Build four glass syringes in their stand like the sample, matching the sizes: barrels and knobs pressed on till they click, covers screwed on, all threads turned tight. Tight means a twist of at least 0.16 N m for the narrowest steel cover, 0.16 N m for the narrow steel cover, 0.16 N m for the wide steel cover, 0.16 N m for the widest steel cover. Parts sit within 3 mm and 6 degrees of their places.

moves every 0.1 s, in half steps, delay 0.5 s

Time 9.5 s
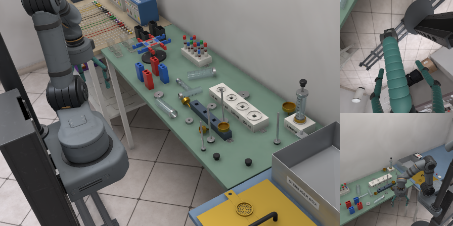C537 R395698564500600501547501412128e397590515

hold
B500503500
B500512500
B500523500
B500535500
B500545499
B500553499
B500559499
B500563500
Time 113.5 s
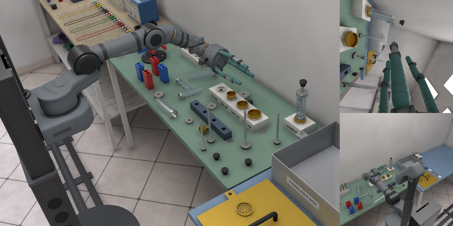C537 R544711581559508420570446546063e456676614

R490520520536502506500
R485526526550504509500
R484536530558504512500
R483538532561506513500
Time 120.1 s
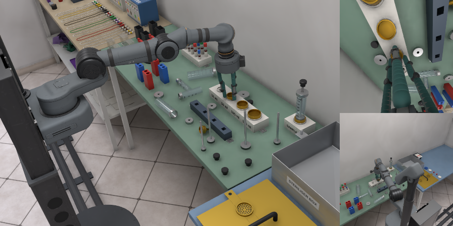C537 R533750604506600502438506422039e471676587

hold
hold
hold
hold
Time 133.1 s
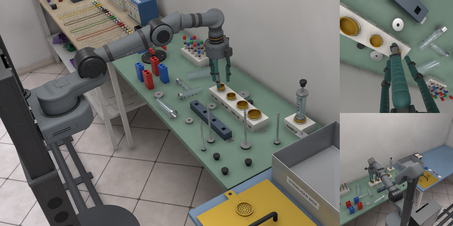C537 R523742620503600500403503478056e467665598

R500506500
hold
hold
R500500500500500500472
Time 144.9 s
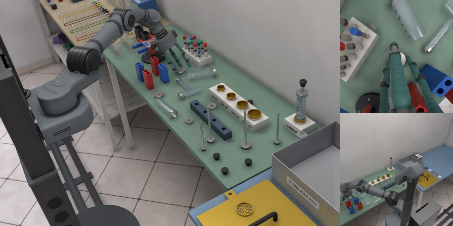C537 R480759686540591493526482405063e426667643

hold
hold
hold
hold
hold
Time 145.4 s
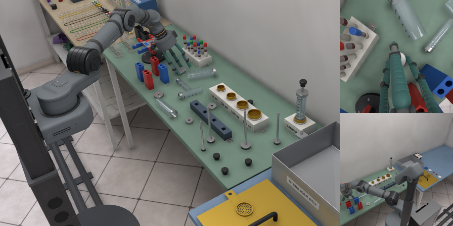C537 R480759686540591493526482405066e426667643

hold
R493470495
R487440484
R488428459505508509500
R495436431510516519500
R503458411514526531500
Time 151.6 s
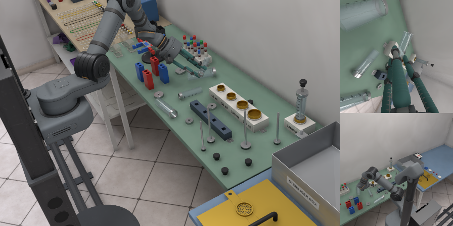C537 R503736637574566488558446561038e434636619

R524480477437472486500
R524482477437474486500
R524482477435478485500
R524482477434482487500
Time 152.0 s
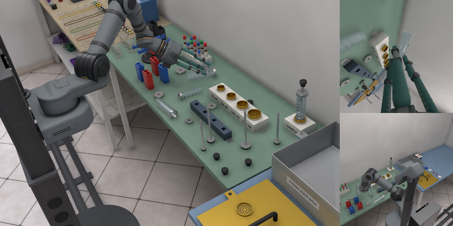C537 R509731632585550486530474592038e434640621

R524484477432484486500
R524486477432486486500
R522490476434490487500
R521496478440494489500
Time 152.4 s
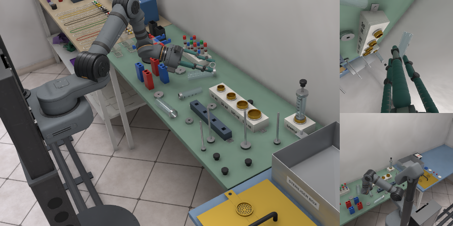C537 R514727628593533485510518598038e436646624

R517506483448496490500
R510518491462496494500
R503528497476498495500
R501520498488500497500
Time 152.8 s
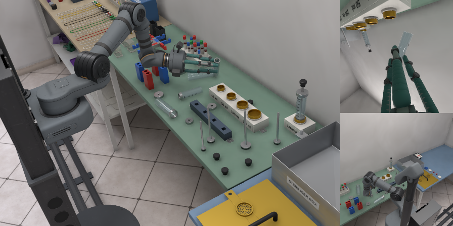C537 R519724623598514484504563578038e440655625

hold
R498500499
hold
R499502502497500501500
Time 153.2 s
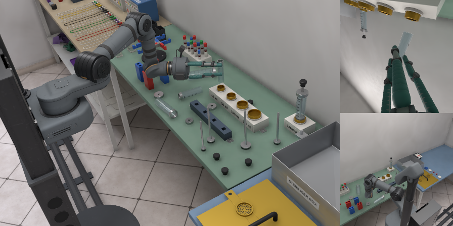C537 R523726620599501484508585552038e445666625

R498512506489500502500
R494522509479500505500
R496520509481498503500
R500514506489500502500
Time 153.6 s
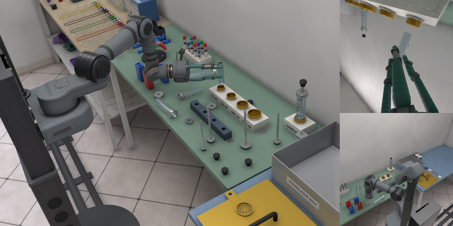C537 R523728620599500484509586550038e445670625

R500508504496500500500
R500506506
R501506509
R502506507502500501500
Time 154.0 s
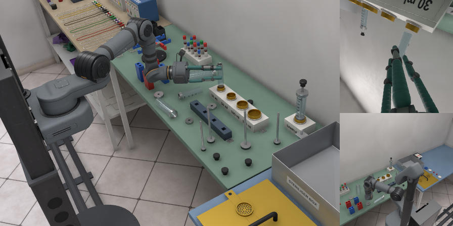C537 R522731622599500484507592539038e444673626

R501504498509500499500
R499504491516498498500
R498504489519498497500
R498506489519500497500
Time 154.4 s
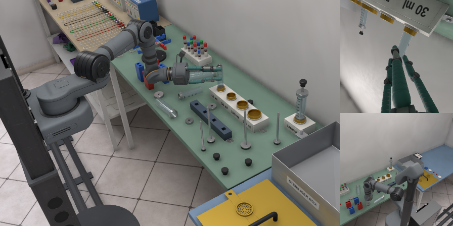C537 R522732622599499484507593537038e444675627

R499504491
hold
R500502500502500501500
hold
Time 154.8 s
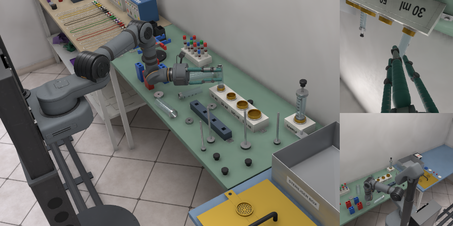C537 R522733621599499484508589544038e444675626

R500502500
hold
R500508500
R500514500499500502500
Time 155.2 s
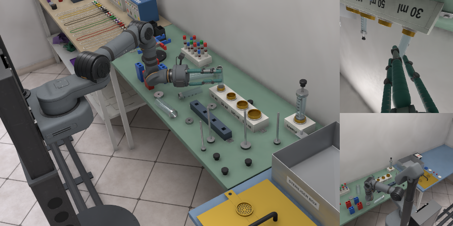C537 R522733620599499484509586550038e445676626

R502520501500500504500
R504526501500500506500
R504528501499500508500
R504530500
hold
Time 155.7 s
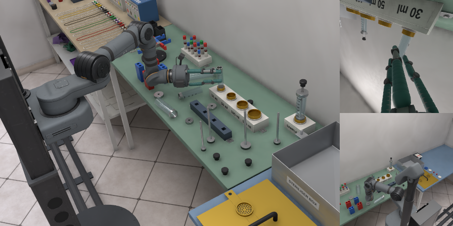C537 R521734620599499484509586551038e445676626

R506530500498498510500
hold
hold
R504530501499498508519
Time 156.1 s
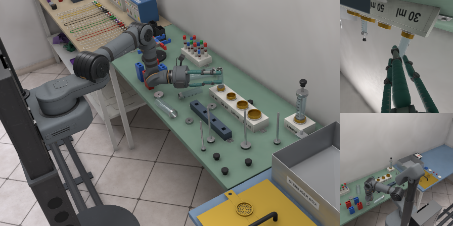C537 R522735620599499483509585551038e445677626

hold
hold
R499498497
hold
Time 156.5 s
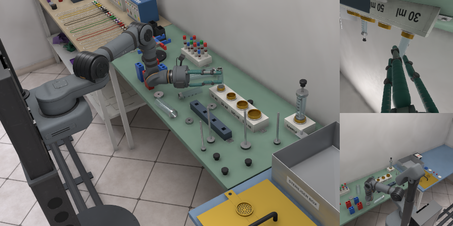C537 R522735620599500483509585551038e445677626

hold
hold
hold
hold
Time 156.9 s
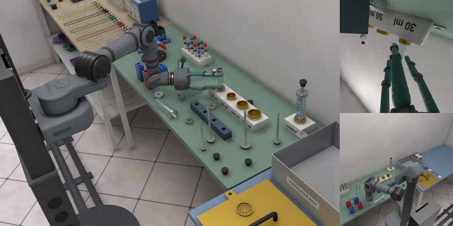C537 R522739620599503484506586551058e445679625

hold
hold
R468494500
R434486493
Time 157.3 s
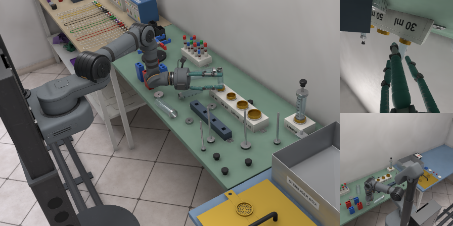C537 R522739620599503484505586551057e445678625

R426466465
R437450424500502500500
R453448400506504500500
R463456402516504502500
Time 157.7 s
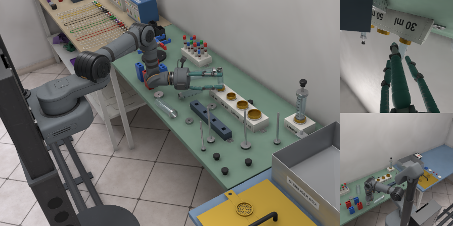C537 R522739620599503484506586551057e445678625

R473470425538506506500e502446473
R482480446558508510500e489428457
R490486455568514512500e485416445
R491490456570516512500e486414432
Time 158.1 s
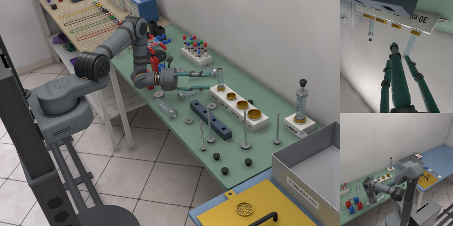C537 R507731609599504485504586552057e439671629

R491492462568518514500e484412421
R491492462565522515500e481412407
R489490461565524515500
R490490460565526515500
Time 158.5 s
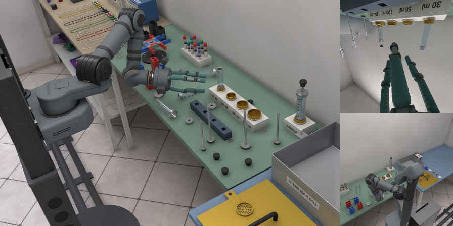C537 R503725594598516485501565576057e439659622

R491492462563530514500e475432377
R493494463561532515500e467440365
R490492460561534515500e471450377
R491494462558536516500e473458387
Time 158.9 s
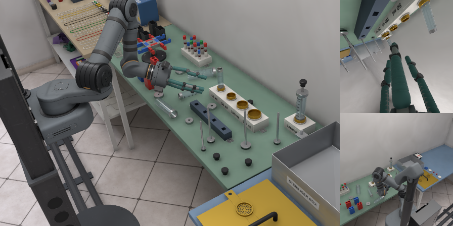C537 R500723584591538485511514598057e436636600

R493494467555540517500e477462401
R493492463554542517500
R494494461552544516500
R494496461549546517500
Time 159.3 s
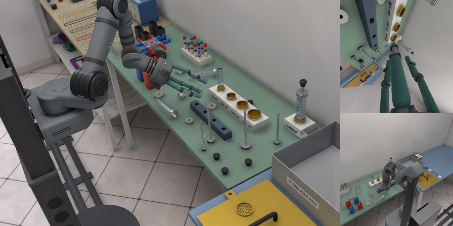C537 R499721577583553486531476592057e432625581

R494494461548550519500
R492494460547552518500
R492496460542552519500
R493496463538554519500
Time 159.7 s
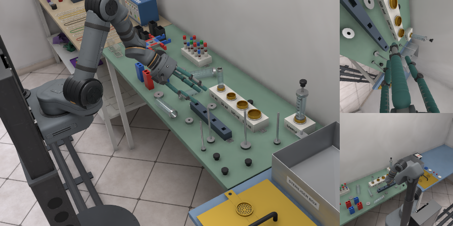C537 R497719569571569487560450562057e428617559

R495496464535558520500
R496496462533560519500
R494496459531562521500
R494498459528562522500
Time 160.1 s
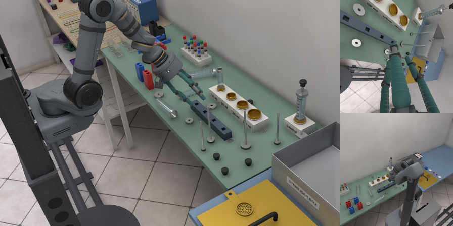C537 R496718559554584491584447509057e426610545

R495500464525562523500
R497500464524564522500
R499502463519564523500
R499504463515562523500
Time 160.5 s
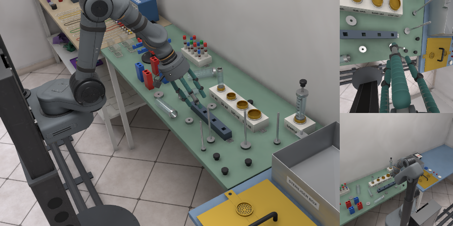C537 R496717552539592493586461466057e427608542

R502508467511556521500
R502512473508550518500
R500522483503538514500
R500530494501524509500
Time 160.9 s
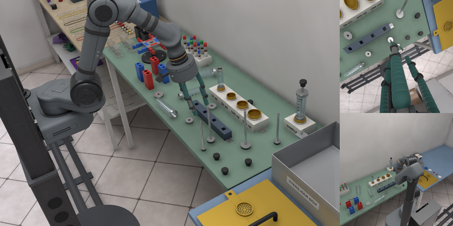C537 R495717543519598497564485424057e432610537

R501522498
R501508498500502500500
hold
hold
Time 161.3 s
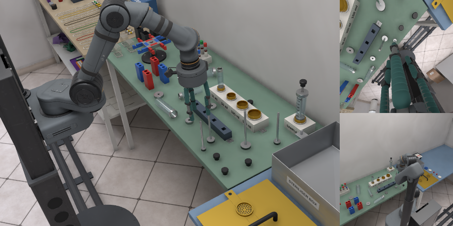C537 R496719537503600500529499404057e442615534

R500500500500500500473
hold
R500500500
hold
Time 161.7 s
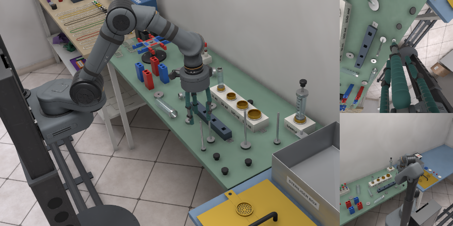C537 R496722536500600500522500403057e446618534

hold
hold
R500502500
R504512500
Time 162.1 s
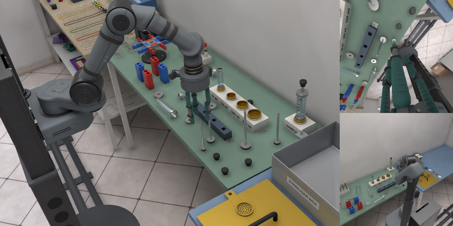C537 R496722536500600500522500402041e446618534

R507524498
R507530498
R503530499
R498530499
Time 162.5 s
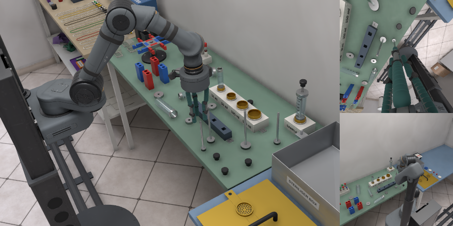C537 R496722536500600500522500403030e446618534

R500528500
R500518500
hold
hold
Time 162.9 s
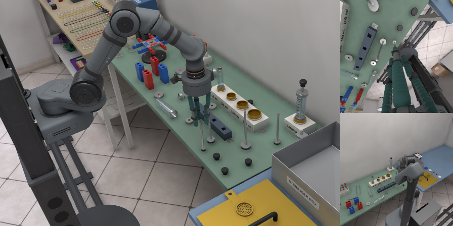C537 R497728536500600500522500403030e449620534

hold
R500500500500500500470
hold
hold
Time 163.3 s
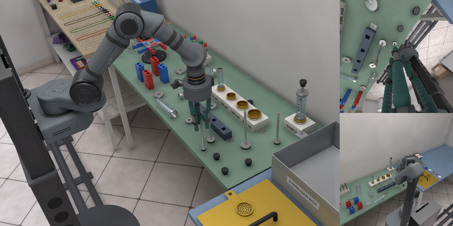C537 R497732536500600500522500403030e451622534

hold
hold
hold
hold
